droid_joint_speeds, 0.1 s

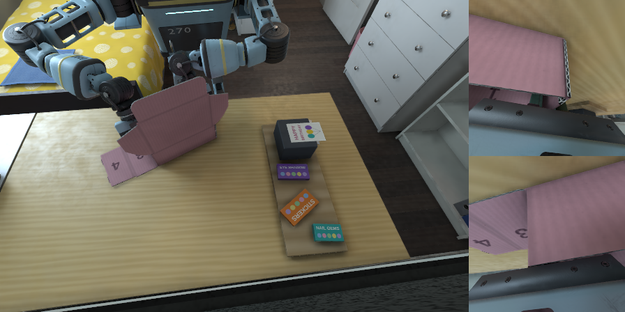R joints 121 52 -98 110 59 -54 48, 605 -216 24, 53 20 -82, -34 94 1, 3. L joints 120 5 -96 99 58 -101 114, 516 -9 31, 47 23 -85, -36 93 5, 14. Torso joints 291. Base. Camera 1057 -25 653, -50 12 -86, 21 98 2

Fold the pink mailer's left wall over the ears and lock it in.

[-0.01, -0.01, 0.00, -0.02, 0.00, 0.01, 0.00, 1.00, 0.03, -0.01, -0.10, -0.03, 0.03, 0.10, 0.04, 0.92, 0.003, 0.000, 0.000, 0.00]
